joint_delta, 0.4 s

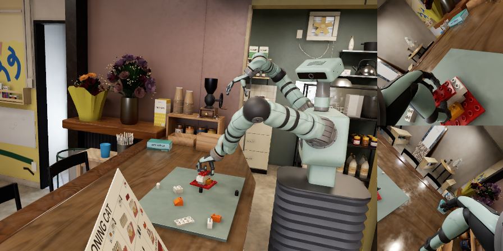R joints 132 65 -81 108 -114 105 -141, 420 -104 421, 0 0 -100, 100 0 0, 81, tips 13 -10 103, 18 89 104, 3 90 105. L joints 103 64 -121 117 49 -46 112, 494 196 56, 3 -5 -100, -99 13 -4, 15, tips 12 -20 90, 18 -58 92, 5 -38 53. Torso joints 311. Base. Camera 216 1400 526, 29 -94 -19, -95 -31 6

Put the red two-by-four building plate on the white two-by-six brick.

L499500500500498500501511t498510500i498489499m500501504 B500500500
